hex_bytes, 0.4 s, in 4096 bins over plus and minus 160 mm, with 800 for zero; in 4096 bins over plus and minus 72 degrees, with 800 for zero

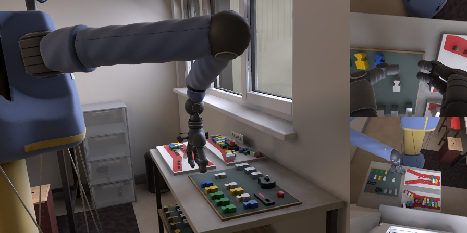R 60 484 1187, 0 100 1, -26 -1 97, 39, tips 0 -32 159, 15 30 161, -15 30 160. Camera 537, -2 21 98, 100 7 0

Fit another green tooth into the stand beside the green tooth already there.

7FF2ED83B800800800BE7800800800800800800800800800
